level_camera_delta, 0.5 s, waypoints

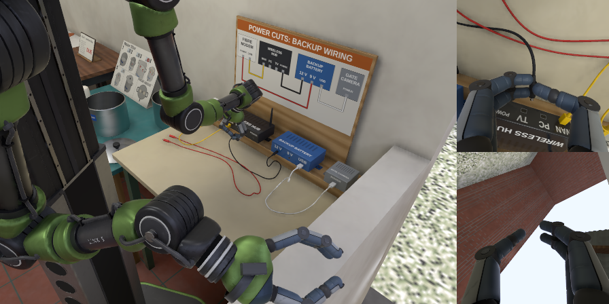R 150 406 268, 99 8 9, -4 -53 85, 22, tips 0 -20 146, 12 19 147, -12 19 147. L 35 786 1128, 2 100 -5, -87 5 50, 1, tips 0 8 124, 12 -9 129, -12 -10 130. Base. Camera 865, 1 61 80, 100 -2 0

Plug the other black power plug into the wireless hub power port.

R500500501500500500499t500500500i500499500m500499499 L514509499501536506499t500482487i500517488m500518488 B500500500
